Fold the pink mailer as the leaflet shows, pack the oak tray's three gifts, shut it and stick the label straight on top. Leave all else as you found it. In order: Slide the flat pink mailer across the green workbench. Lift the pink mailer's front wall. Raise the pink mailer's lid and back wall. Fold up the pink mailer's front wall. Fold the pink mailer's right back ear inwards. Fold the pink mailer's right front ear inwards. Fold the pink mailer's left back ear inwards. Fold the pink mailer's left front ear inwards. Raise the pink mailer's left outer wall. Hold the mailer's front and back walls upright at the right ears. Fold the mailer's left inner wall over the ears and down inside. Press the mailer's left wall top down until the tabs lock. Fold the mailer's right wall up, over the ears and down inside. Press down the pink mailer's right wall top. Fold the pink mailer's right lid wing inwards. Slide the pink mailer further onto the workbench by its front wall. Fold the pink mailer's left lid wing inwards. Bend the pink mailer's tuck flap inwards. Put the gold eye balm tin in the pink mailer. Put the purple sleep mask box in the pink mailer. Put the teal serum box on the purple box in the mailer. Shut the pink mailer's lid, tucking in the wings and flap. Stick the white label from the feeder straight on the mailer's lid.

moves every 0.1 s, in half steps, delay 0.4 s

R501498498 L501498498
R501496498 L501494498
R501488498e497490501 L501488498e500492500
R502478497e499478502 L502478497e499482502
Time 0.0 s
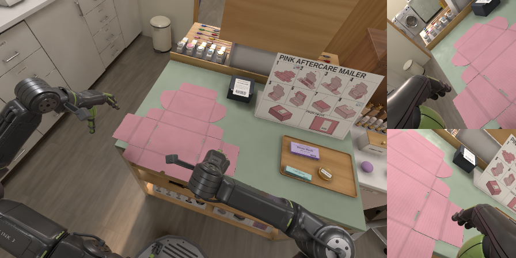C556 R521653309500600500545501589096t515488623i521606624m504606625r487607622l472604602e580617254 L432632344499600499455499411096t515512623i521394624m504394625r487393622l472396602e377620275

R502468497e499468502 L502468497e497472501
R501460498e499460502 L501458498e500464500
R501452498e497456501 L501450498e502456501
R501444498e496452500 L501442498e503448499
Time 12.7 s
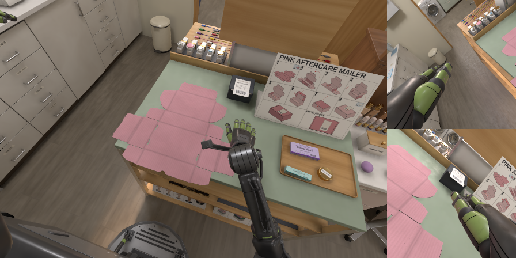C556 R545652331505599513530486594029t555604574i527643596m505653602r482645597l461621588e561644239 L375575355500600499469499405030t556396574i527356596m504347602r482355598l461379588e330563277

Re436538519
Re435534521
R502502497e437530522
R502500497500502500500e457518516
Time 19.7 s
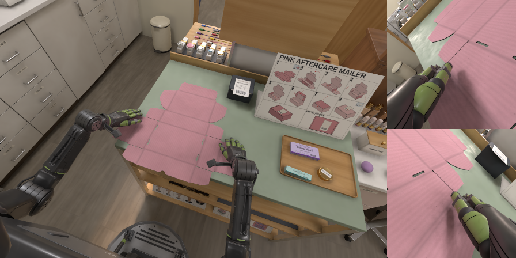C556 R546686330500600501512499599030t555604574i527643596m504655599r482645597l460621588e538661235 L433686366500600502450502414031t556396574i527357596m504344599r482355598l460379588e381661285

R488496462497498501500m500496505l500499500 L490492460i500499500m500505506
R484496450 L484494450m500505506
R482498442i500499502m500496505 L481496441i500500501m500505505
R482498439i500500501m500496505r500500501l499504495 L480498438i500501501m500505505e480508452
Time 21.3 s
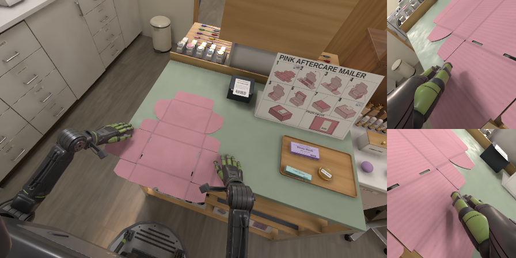C556 R540686310500600500511500599030t555604574i527643597m504654601r482645598l460620588e535664215 L426685345500600501450501414030t556396574i527357597m504347602r482355597l461381590e372663268

R519504403524454503500m500503497e526462353 L523460517493548507500m499498497
R522522382527444505500m500503497e521440329 L531466522492560509500m499497497
R521524383529444506500m500502498e517426350 L535468527492562509500
R517528395529446506500e506430386 L543470537494560510500
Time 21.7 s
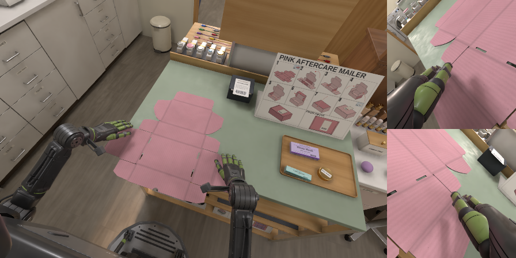C556 R541680306499600504504496600028t555604574i527643597m505650606r482645598l460621588e539662210 L427677346499600499443499418028t556396574i527357597m505350605r482355598l460380589e372661274

R509536404528448508500l500502497e490452423 L550476541493560512500
R498546416524456510500e474480455 L561482546493560515500
R484558431520464510500 L572492548495558518500
R473570457515476510500 L579500547499556521500
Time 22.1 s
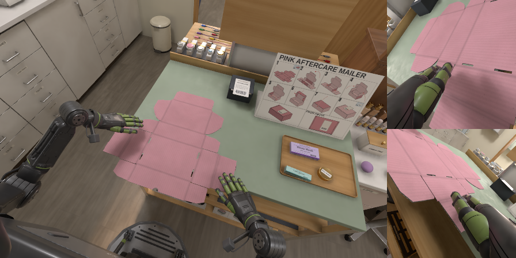C556 R544685282489597523465475590029t555604574i527643597m505653602r482645598l460621588e541648179 L435671352490599496414489451030t556396574i527357597m504346602r482355598l460380588e374653294

R460576482512488510500 L581506544499552521500
R435560506507498507500 L567516535499542516500
R411538522505502503500 L550526526501530510500
R389516529502504501500 L525536513501516506500
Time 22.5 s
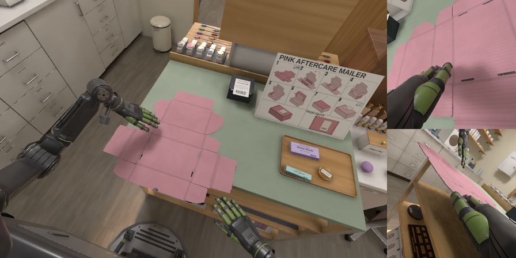C556 R541696268475591533445458573029t555604574i527643597m505654602r482645598l461620588e535647173 L449669362475597499403475492030t556396574i527357597m504346602r482355598l460380588e391642313

R375502533500506500500 L508534505502506501500
R372496535500506500500 L500522500
R381496536500506500500
R426496524 L499510497500500504500m500502503
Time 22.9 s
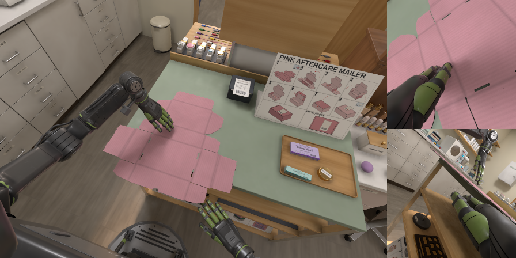C556 R523706272471588537447453571029t555604574i527643597m505654602r482645598l461620588e524653175 L460674369466594505407466516030t556396574i527357597m504346602r482355598l460379588e405634320

Lm500503503l500498497
R501500498502500501500 L501508498
R504500498 L499508497m500503504
Lm500503504
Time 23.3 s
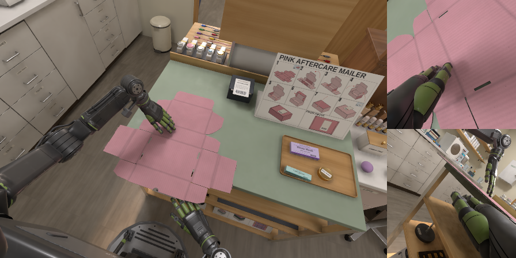C556 R500705279473589538449454573029t555604574i527643597m505654602r482645598l461621588e512656175 L460676369469595506407468516031t556396574i527357597m504344599r482355598l460379588e405635319

R500498500 Lm500504505
Lm500504504
R500500500 Lm500505505
R499500502 Lm500505506
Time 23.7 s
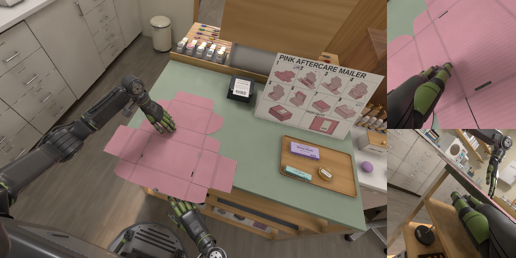C556 R500705279473588538450453572029t555604574i527643597m505654602r482645598l461621588e512656175 L461676369469595506406469516031t556396574i527357597m504345600r482355598l461380588e405635319

R499500502
Lm500505506
hold
Lm500506506
R497478505500496500500
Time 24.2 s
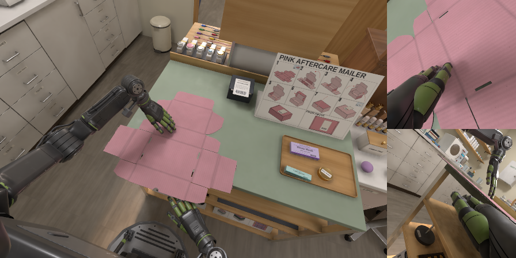C556 R500705279473588538450453572029t555604574i527643597m505654602r482645598l461621588e512656175 L461676369469595506406469516030t556396574i527357597m504345600r482355598l461380588e406635319

R489440514500492500500 Lm500506507
R491410522500488500500e526506514
R501400529500486500500r500501499
R512398534500482500500
R519398541500480500500
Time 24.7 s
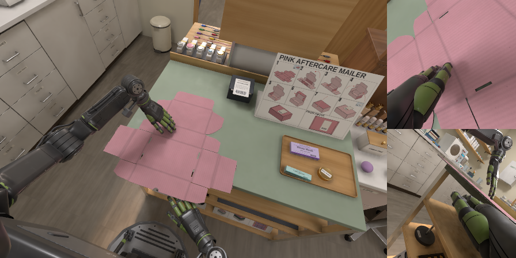C556 R499702280472588538448453571029t555604574i527643597m505654602r482645598l461621588e514656176 L461676369469595506406469516030t556396574i527357597m504346601r482355598l461379588e406635319

R525402551500480500500e578520587 Lm501507508
R526410559499482502500l499502497
R528416565499482502500r500501498l499503496
R527424569500484500500l498503495 Lm501506507
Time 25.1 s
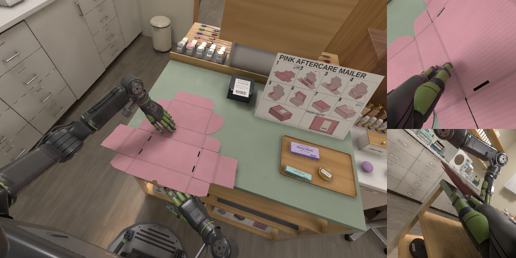C556 R500681286468588534440453565029t555604574i527643597m505654602r483645598l461621588e526659185 L461675369470595506406469516030t556396574i527357597m504345601r482355598l461379588e405635319

R514464537l498504494 Lm500507507
R489526476502506501500r500501498l498504494
R472572435502516501500l498504493e431508388
R469586426502520501500l498503494e412500376 Lm498507507
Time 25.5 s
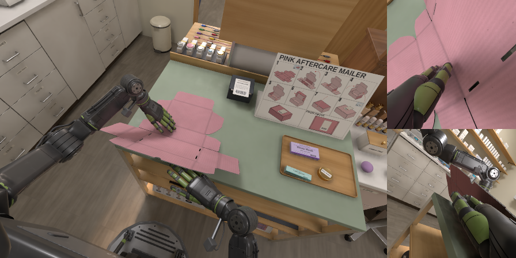C556 R506663298464589529432454556029t555604574i527643597m505654602r483645598l462620589e542660208 L461675369471595506406470516030t556396574i527357597m505346601r482355598l461379588e405635319

R471594437500522500500l498503494 Lm499507507
R474600448500522500500r499503497l498503494
R476604459501520498500l498503493
R478606467499520497500r500503496l500501498e426484453 Lm500508508
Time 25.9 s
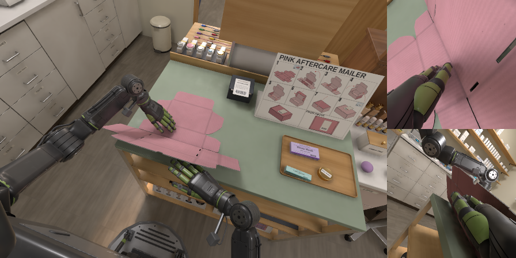C556 R503670293465588531435453559029t555604574i527643597m505654602r483643600l461622587e531660192 L461676369470595506406470517030t556396574i527357597m505346602r482355598l461379588e405635319

R484584476498516499500l501499501e443490474 Lm500508508
R491540487r500500499
Rr500499501 Lm500508509
hold
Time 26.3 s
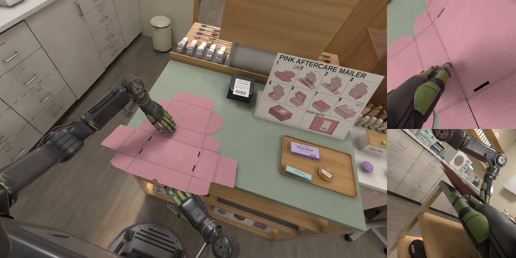C556 R498692283470588537445453569029t555604574i527643597m505654602r482645598l459624583e515656177 L461676369470595506406469516030t556396574i527357597m504347601r482355598l461379588e406635319

Lm501508509
Ll500501500
Lm501507508
R501498503
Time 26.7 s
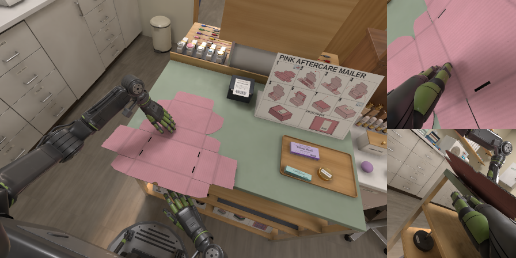C556 R497700281472588538449453572029t555604574i527643597m505654602r483645597l460623585e511656175 L461676369470595506406469517030t556396574i527357597m504347602r482355598l461379588e406635319

Lm500506507l499496495
Lm500509509
Lm500511510
hold
R508498495 L492508497m500507506
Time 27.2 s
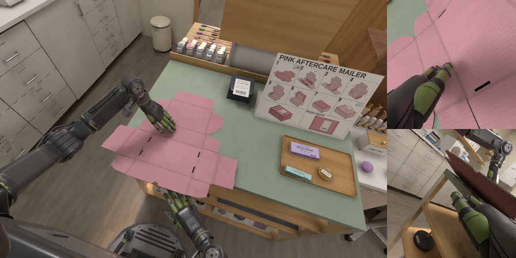C556 R497699281472588538448453572029t555604574i527643597m505654602r483645598l460623585e511656176 L461676369470595506406469516030t556396574i527357597m504346602r482355598l461382591e406635319

R548502476498498499500 L492496497
R593504457497496498500e556476479 L492482497
R617502446497494498500e563472478 L496470500m501507507
R617496449498494496500e562472485 L498466492501496503500m501502502
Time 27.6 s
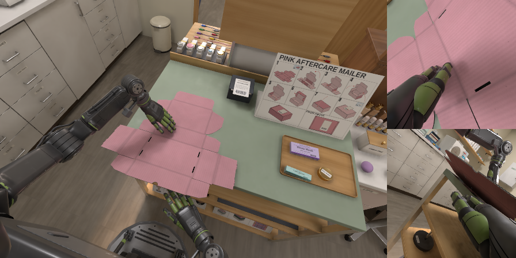C556 R497699281472588538449453572029t555604574i527643597m505654602r483645598l460623585e512656175 L462676369470595506406469517029t556396574i527357597m504348603r482355598l461380589e406635319

R608486459496496495500e557476491 L494476456500482488500m500496496
R596478471495498497500e552478500 L487490419501468477500m500494494
R588468484495498497500 L486502394500460469500m500495495
R585450504494498494500 L497508380502454463500m500497497e435594393
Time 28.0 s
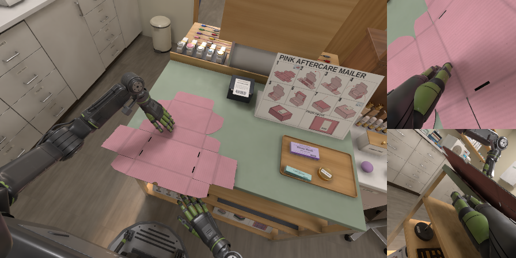C556 R517700272472589535446455571029t555604574i527643597m505654602r483645598l460623585e524650171 L461672369467594506407467516026t556396574i527357597m504354609r482355598l461380588e405634320

R579436528493498493500 L513522374504452460500m500498498e448598368
R567428554493498493500 L533536377507456455500e461590345
R555434577493500496500 L546550390509462456500
R546450595495500497500 L548564412510470461500
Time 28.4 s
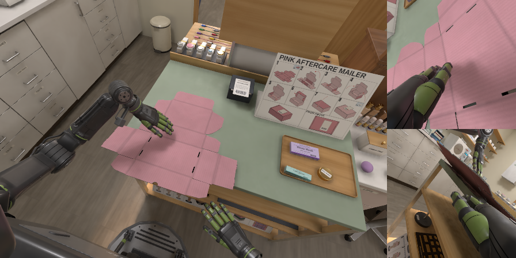C556 R538695267474591532443459571029t555604574i527643597m505654602r483645598l460623585e536646172 L460670351484599501402484493029t556396574i527357597m505348603r482355598l461379588e391651304

R541470608 L539570437510480473500
R537488618 L522568464507490485500
R536502622501502498500 L510562485502496494500
R534508623 L502556497
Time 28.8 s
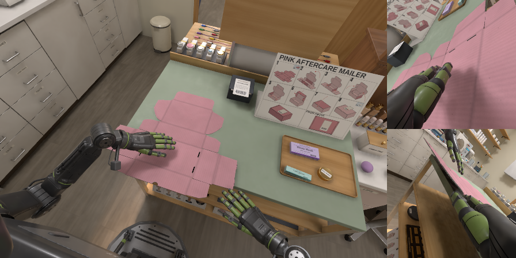C556 R552681279477594527441465573029t555604574i527643597m505654602r483645598l460623585e554643186 L469679327514599506408515463030t556396574i527357597m505347602r482355598l461379588e385666271

R526516623502502501500 L498542499500500500500
R519530623505500503500 L495534497m500502502
R511542621506500502500 Ll500499498
R505548616506500502500 Lt499500500m500504505r500504505
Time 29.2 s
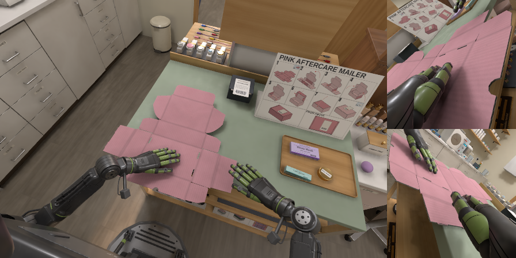C556 R561680304478594526441466573029t555604574i527643597m505654602r483645598l460623585e562645211 L474692321524596512414527458031t556396574i527356595m505344599r482354596l461379588e384668260

R498544600505500503500 Lm500504506
R495528561 Lt499499500i500505506m500505507r500505506l500500498
Lt498499500i500506507m500506508r500506507l500500498
Lt499500500m500507509l499500498
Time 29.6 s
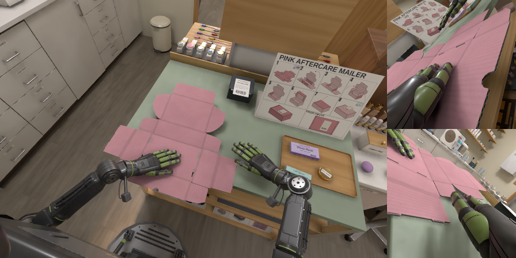C556 R566686330476593528442463572029t555604574i527643597m505654602r483645598l460623585e559646239 L475694321528595515415532458034t556396574i527353592m504342595r482352593l460377585e383668258

Li500506507m500508510r500507508l499500498
Lt501500500i500506507m500509511l500500497
R496500502 Li500506508m500509511r501507508l500499496
R494500501 Li500507508m500511513r501507509l500500497
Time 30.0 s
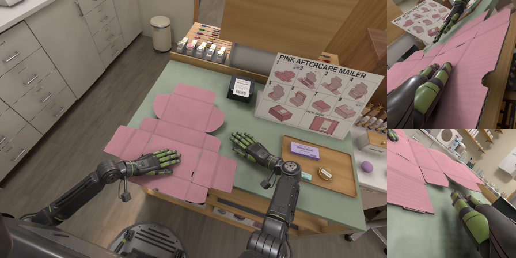C556 R566691340475592529442461572029t555604574i527643597m505654602r483645598l460623585e557644249 L475694321528595515415532458033t554396574i527353592m504342596r482352594l460377585e383668258

R494500501 Li500508510m500512513r501508509l500499500
Lt501500500i500509510m500512513r501508509l500498500
Lm500512513r501509509l500500501
Lt501501500i500507508m500512512r501508508l500502502
